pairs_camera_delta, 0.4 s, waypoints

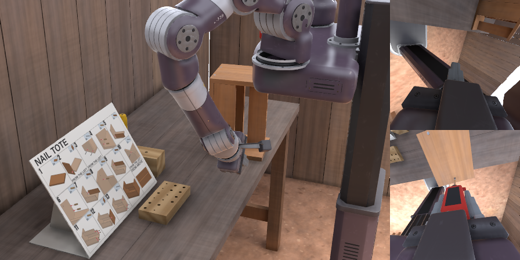R 241 -341 1786, 0 91 42, 37 -39 84, 46. L 121 82 1380, 32 29 90, 20 -95 24, 0. Base. Camera 1663, 0 -91 -42

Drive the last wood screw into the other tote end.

R: position x=+1 y=+9 z=+4 rotation rx=+0.1 ry=+0.0 rz=+0.0 grip=-10 | L: position x=+0 y=+0 z=+0 rotation rx=+0.0 ry=+0.0 rz=+0.0 | base forward=+0 left=+0 turn_left=+0.0
